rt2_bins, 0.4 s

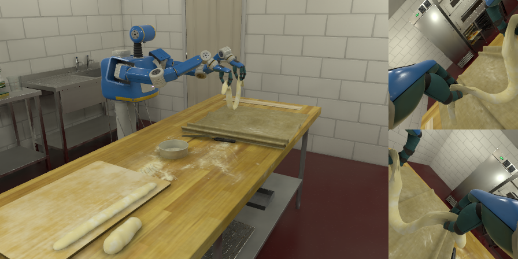R 777 4 289, 24 4 -97, 96 17 24, 7, tips 15 27 125, 21 49 125, 4 49 126. L 777 203 289, 24 -4 -97, -96 17 -24, 4, tips 16 -30 124, 21 -50 125, 4 -49 126. Base. Camera 1676 -1907 739, -49 81 -34, 86 51 -1

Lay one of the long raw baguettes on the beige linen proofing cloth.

0 128 128 128 128 128 128 254 128 128 128 128 128 128 128 128 128 128 128 128 128 128 128 255 128 128 128 128 128 128 128 128 128 135 179 128
